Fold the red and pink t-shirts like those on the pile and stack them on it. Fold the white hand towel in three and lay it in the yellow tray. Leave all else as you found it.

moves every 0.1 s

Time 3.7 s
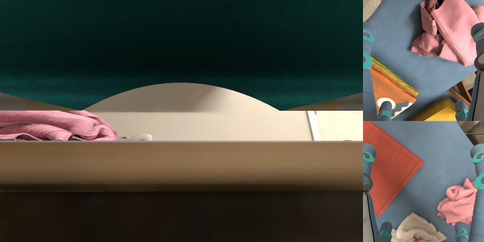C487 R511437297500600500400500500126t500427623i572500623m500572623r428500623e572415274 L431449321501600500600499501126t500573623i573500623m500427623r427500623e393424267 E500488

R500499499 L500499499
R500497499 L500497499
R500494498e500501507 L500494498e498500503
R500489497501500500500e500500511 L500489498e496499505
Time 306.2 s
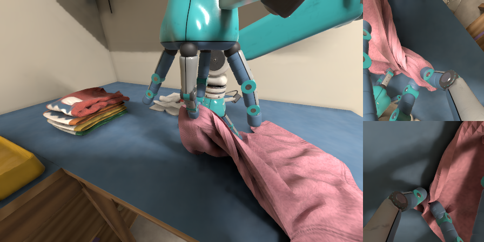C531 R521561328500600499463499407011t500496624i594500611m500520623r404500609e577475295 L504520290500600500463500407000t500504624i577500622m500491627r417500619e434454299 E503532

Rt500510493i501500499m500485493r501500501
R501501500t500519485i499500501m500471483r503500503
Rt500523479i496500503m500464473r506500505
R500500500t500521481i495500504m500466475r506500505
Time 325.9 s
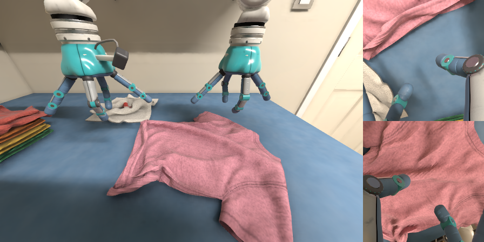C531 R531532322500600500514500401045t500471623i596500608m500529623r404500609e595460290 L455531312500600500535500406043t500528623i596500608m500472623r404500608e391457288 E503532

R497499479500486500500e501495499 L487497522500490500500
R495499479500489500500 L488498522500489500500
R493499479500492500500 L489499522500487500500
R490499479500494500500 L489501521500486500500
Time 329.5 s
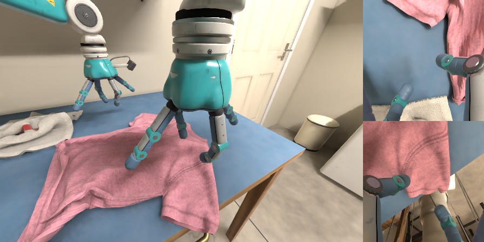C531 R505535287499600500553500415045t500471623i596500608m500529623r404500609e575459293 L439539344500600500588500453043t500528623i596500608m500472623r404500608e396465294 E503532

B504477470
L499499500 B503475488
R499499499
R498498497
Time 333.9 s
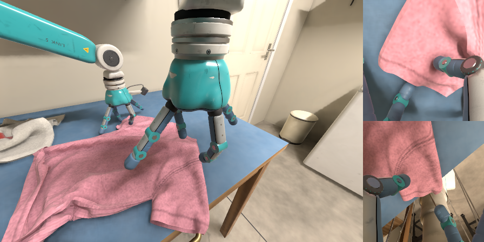C531 R505535287500600500553500415045t500471623i596500608m500529623r404500609e574459295 L444561348500600500590500456036t500524623i595500609m500475623r405500610e404479295 E503532

Lr498500498
Lt500501501
Lt500497501i501500499m500505500r498500498
Lt500496500
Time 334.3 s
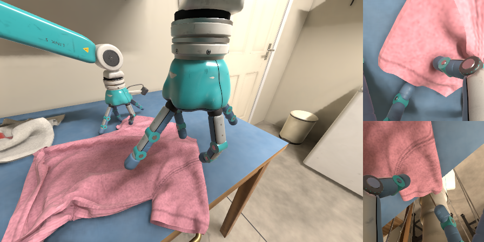C531 R505535287500600500553500415045t500471623i596500608m500529623r404500609e574459295 L445561348501600500590500456034t500524623i595500609m500476623r406500610e404479295 E503532

Lt500495500m500505500
L498502500t500499500m500506500
Lm500506500
Lm500506500
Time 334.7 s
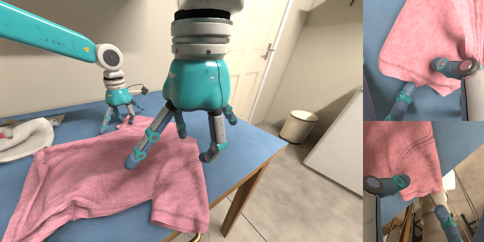C531 R505535287500600500553500415045t500471623i596500608m500529623r404500609e574459295 L445560348501600500590499456026t500522623i595500610m500482624r406500611e404479296 E503532

Lm500506500
Lm500506500
Lm500506500
Lm500506500
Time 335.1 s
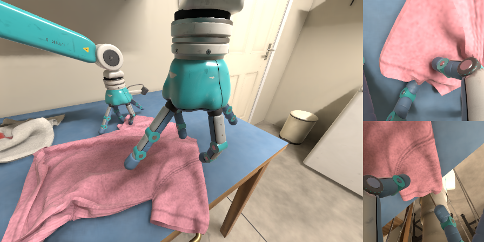C531 R505535287500600500553500415045t500471623i596500608m500529623r404500609e574459295 L445560348501600500590500456020t500522623i595500610m500489624r406500611e404479296 E503532

Lm500507499
Lm500507499
Lm500508502
Lm500507502
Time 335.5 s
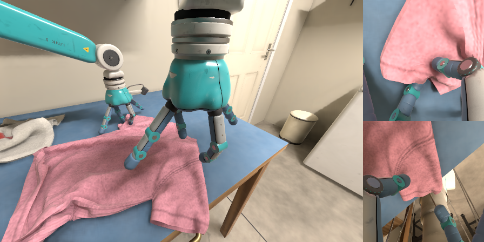C531 R505535287500600500553500415045t500471623i596500608m500529623r404500609e574459295 L445560348501600500590500456014t500522623i595500610m500495624r406500611e404479296 E503532

Lt500498499m500506499
Lt500487494i500500499m500517488r499500499
Lt500478488i498500502m500529474r501500501
Lt500474484i495500504m500533466r504500503
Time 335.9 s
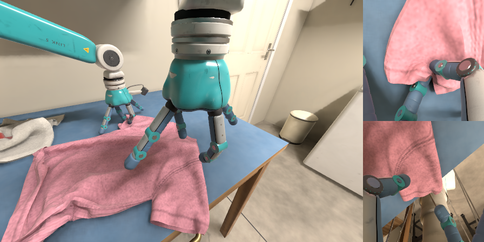C531 R505535287500600500553500415045t500471623i596500608m500529623r404500609e574459294 L444561348500600500590500456000t500518621i593500611m500504622r407500611e404479295 E503532

Li495500504r505500504
Li495500504r506500504
L499501499i495500504m500532467r506500504
L499502499
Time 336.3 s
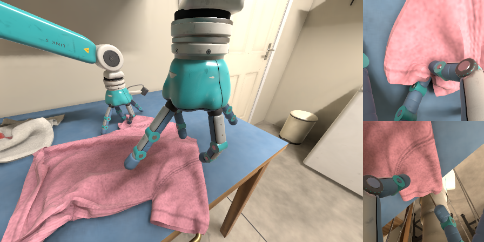C531 R505535287500600500553500415045t500471623i596500608m500529623r404500609e574459294 L444561348500600500590500456000t500517621i588500616m500504622r413500616e404479295 E503532

Lr506500503
L499502499r506500503
Lr506500503
Lr506500503
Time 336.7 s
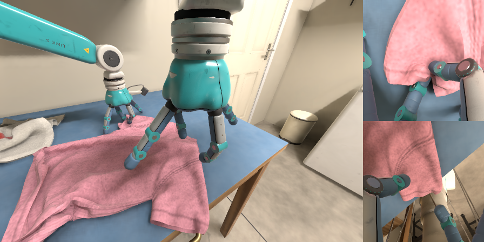C531 R505535288500600500553500415045t500471623i596500608m500529623r404500609e574459295 L444561348500600500590500456000t500517621i585500617m500504622r420500619e404479296 E503532

hold
hold
hold
hold
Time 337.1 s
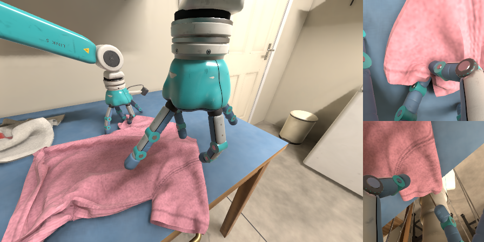C531 R505535287500600500553500415045t500471623i596500608m500529623r404500609e574459295 L444561348500600500590500456000t500517621i585500617m500504622r424500622e404479296 E503532

hold
L499503499
hold
L499502499
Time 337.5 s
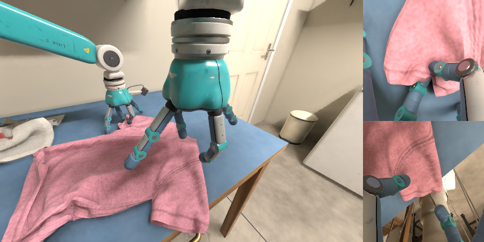C531 R505535287500600500553500415045t500471623i596500608m500529623r404500609e574459295 L444561348500600500590500456000t500517621i585500617m500504622r424500622e404479296 E503532

hold
hold
L499497500
L499492501
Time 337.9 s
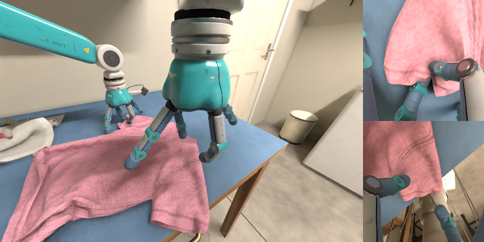C531 R505535287500600500553500415045t500471623i596500608m500529623r404500609e574459294 L444561348500600500590500456000t500517621i585500617m500504622r424500622e404479295 E503532

L499489502
L499489503
L499490505503500501500
L499492506506501501500
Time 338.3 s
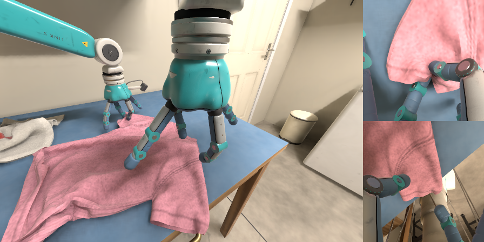C531 R505535287500600500553500415045t500471623i596500608m500529623r404500609e574459294 L444557350499600502590501456000t500517621i585500617m500504622r424500622e404477296 E503532

L499493508507501501500
L498493510508501501500
L498494512508502501500
L498494514508502501500
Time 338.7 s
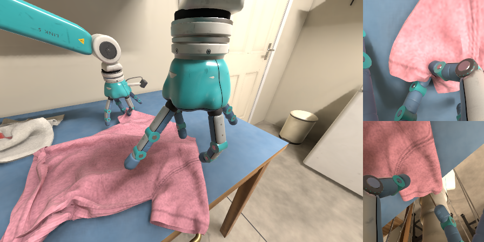C531 R505535287500600500553500415045t500471623i596500608m500529623r404500609e574459294 L443555354498599513589508455000t500517621i585500617m500504622r424500622e403475295 E503532

L497495517508502501500
L497495519508501501500
L496496521508501501500
L496496523508502501500
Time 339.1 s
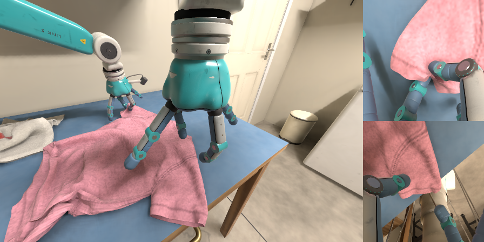C531 R505535287500600500553500415045t500471623i596500608m500529623r404500609e574459294 L442553363496597524588515454000t500517621i585500617m500504622r424500622e404475296 E503532

L496497524508502501500
L496498523507501501500
L498499515505501501500
hold
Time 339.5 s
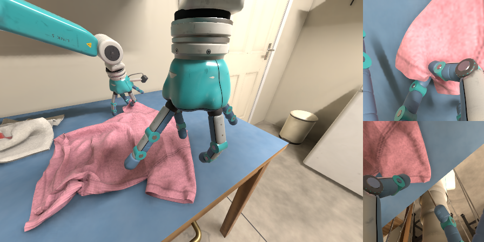C531 R505535287500600500553500415045t500471623i596500608m500529623r404500609e574459294 L440553372496594533586520454000t500517621i585500617m500504622r424500622e408477297 E503532

hold
hold
hold
L500498499
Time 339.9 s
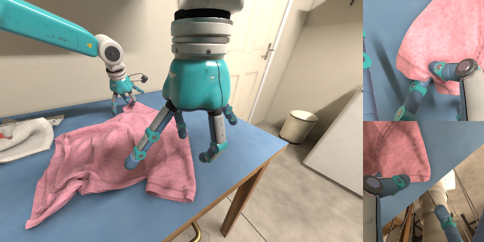C531 R505535287500600500553500415045t500471623i596500608m500529623r404500609e574459294 L440553373495594534586521454000t500517621i585500617m500504622r424500622e408477297 E503532

R500499499t500504500m500496500
R499503497t500505500m500495500
R499508494m500495500
R498513492t500501500m500498500
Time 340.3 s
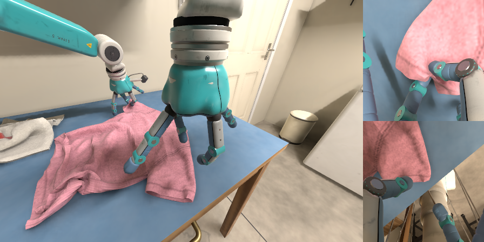C531 R505537286500600500553500415037t500475623i596500608m500525623r404500609e573460295 L440553373495594534586521454000t500517621i585500617m500504622r424500622e408477297 E503532

R498516491t500507498i498500502m500489496r501500500
R498520490t500502500i501500500m500499500r499500499
R498523491t500506498i499500501m500491497r500500499
R498526493t500499501i500500499m500503501r498500498
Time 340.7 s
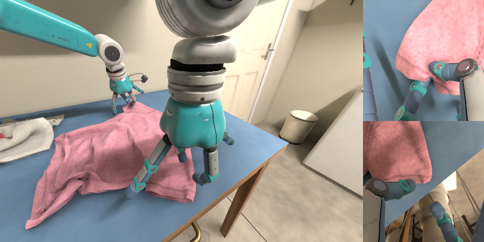C531 R504544283500600500553500415028t500479622i596500608m500520622r406500611e570466295 L440553373495594534586521454000t500517621i585500617m500504622r424500622e408477297 E503532

R498526496m500503501r497500497
R499523497i503500497r498500498
R499519498i503500497
R500515499t500499500
